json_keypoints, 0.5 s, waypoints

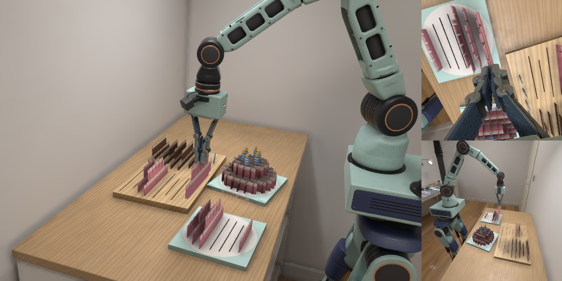R 486 133 210, 3 0 -100, 100 -7 3, 1. Base. Camera 206 1111 669, 23 -90 -37, -96 -28 6
{"arm": {"points": [481.6, 133.0, 330.1, 475.2, 133.9, 209.9, 496.3, 132.4, 210.6]}, "base": [0.0, 0.0, 0.000]}

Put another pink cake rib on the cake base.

{"arm": {"points": [403.3, 180.2, 312.6, 394.5, 181.7, 192.5, 414.5, 180.1, 192.7]}, "base": [0.1, -0.1, 0.000]}
